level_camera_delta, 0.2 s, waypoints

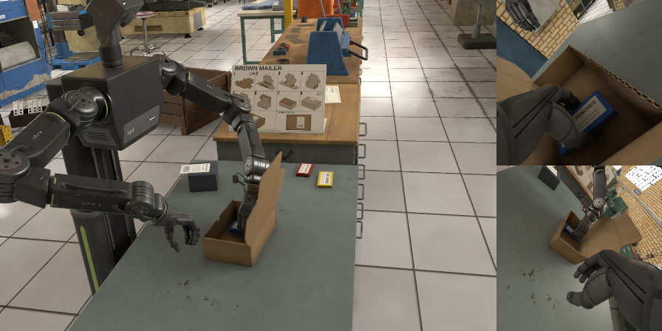R -219 727 1073, 13 99 -11, 61 0 79, 25, tips 12 20 105, 18 58 105, 3 58 105, -11 58 102, -23 60 92. L -62 877 1367, 0 100 0, 35 0 94, 45, tips 13 -9 105, 17 -66 105, 4 -66 105, -10 -66 103, -23 -62 91. Base. Camera 900, -3 43 90, 100 6 0

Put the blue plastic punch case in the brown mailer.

R499500500500500500501t500500500i500500500m500501499r500500500l500499500 L500504500500500500485t500480497i500510499m500508499r500503500l500499500 B500500500
